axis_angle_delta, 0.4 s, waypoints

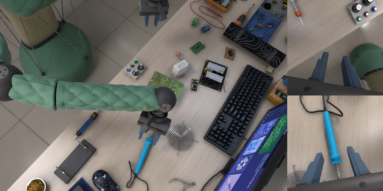R 1011 -149 78, 17 -43 -89, -93 -37 0, 48. L 687 197 180, -1 0 -100, -64 -77 1, 28. Base. Camera 1111 -373 1036, -23 33 -92, 72 69 7

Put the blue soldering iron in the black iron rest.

right position: 0.3 1.1 -0.5; rotation: 0.71 0.22 0.67 0.7
left position: -0.1 -0.1 0.1
base: 0.0 0.0 0.0
